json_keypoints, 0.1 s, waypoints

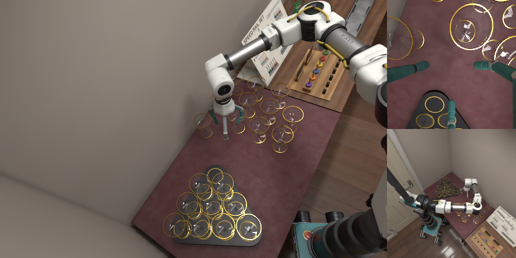R 454 -411 160, 0 0 -100, -86 51 0, 93, tips 0 -53 199, 46 27 199, -46 26 199. Base. Camera 378 147 1069, 21 -51 -83, -98 -7 -20
{"arm": {"points": [453.8, -411.4, 280.3, 503.0, -440.0, 160.4, 405.5, -381.9, 160.2], "thumb": [0.0, -53.1, 199.0], "index": [45.8, 26.7, 199.4], "middle": [-46.4, 26.4, 199.5]}, "base": [0.0, 0.0, 0.000]}

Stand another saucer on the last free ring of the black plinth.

{"arm": {"points": [437.4, -449.6, 275.1, 486.4, -477.5, 155.0, 387.9, -422.0, 155.1], "thumb": [0.0, -53.3, 198.9], "index": [45.9, 27.4, 199.4], "middle": [-47.3, 27.1, 199.5]}, "base": [-0.1, -0.3, 0.000]}
